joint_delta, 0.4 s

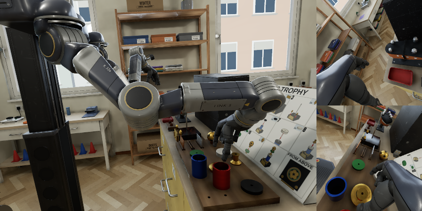R joints 33 59 -48 39 78 -100 -79, 526 -251 87, -29 4 -96, 13 99 0, 55, tips 15 -1 124, 15 95 125, 6 44 74, -10 40 66, -21 39 59. L joints 8 39 34 123 -24 -116 -17, 375 429 261, 0 0 -100, -72 -69 0, 96, tips 15 12 123, 21 -106 124, 4 -106 125, -13 -107 122, -28 -104 102. Torso joints 710. Base. Camera 287 -770 361, 9 98 -20, 99 -11 -7

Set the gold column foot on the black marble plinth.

R481505496439492512445499t500501500i500500500m500500499r500500500l499500499 B500500500
